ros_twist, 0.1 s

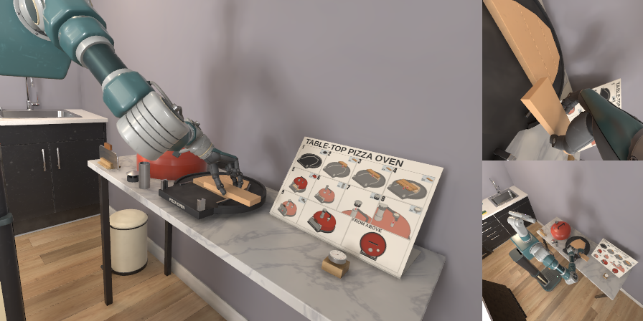R 470 -307 960, 5 -55 -83, 100 7 1, 50, tips 16 14 124, 23 79 125, 6 79 126, -10 43 56, -22 42 51. Base. Camera -135 -888 1284, 72 65 -26, 69 -72 9

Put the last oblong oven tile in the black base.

twist: {linear: {x: -0.039, y: 0.245, z: -0.007}, angular: {x: 0.02, y: 0.00, z: -0.07}}
gripper: {position: 0.035}
thumb: {thumb_x: 0.000, thumb_y: 0.000, thumb_z: 0.000}
index: {index_x: 0.000, index_y: 0.000, index_z: 0.000}
middle: {middle_x: 0.000, middle_y: 0.000, middle_z: 0.000}
ring: {ring_x: 0.000, ring_y: 0.000, ring_z: 0.000}
little: {little_x: 0.000, little_y: 0.000, little_z: 0.000}
cmd_vel: {linear: {x: 0.000, y: 0.000}, angular: {z: 0.00}}
